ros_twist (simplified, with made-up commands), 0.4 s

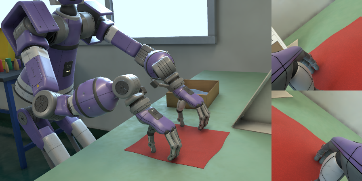R 622 -243 816, -1 1 -100, 100 -4 -1, 52, tips 15 13 125, 21 80 125, 4 80 125, -12 81 122. L 630 -34 820, 0 0 -100, -100 3 0, 52, tips 15 -13 124, 21 -80 125, 4 -80 126, -13 -80 121. Base. Camera 988 -957 1228, -51 82 -27, 86 51 -8

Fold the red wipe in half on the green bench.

right_twist: {linear: {x: 0.001, y: -0.001, z: -0.004}, angular: {x: 0.00, y: 0.00, z: 0.00}}
right_gripper: {position: 0.053}
right_thumb: {thumb_x: 0.000, thumb_y: 0.000, thumb_z: 0.000}
right_index: {index_x: 0.000, index_y: 0.000, index_z: 0.000}
right_middle: {middle_x: 0.000, middle_y: 0.000, middle_z: 0.000}
right_ring: {ring_x: 0.000, ring_y: 0.000, ring_z: 0.000}
left_twist: {linear: {x: 0.000, y: -0.001, z: -0.006}, angular: {x: 0.00, y: 0.01, z: -0.02}}
left_gripper: {position: 0.053}
left_thumb: {thumb_x: 0.000, thumb_y: 0.000, thumb_z: 0.000}
left_index: {index_x: 0.000, index_y: 0.000, index_z: 0.000}
left_middle: {middle_x: 0.000, middle_y: 0.000, middle_z: 0.000}
left_ring: {ring_x: 0.000, ring_y: 0.000, ring_z: 0.000}
cmd_vel: {linear: {x: 0.000, y: 0.000}, angular: {z: 0.000}}
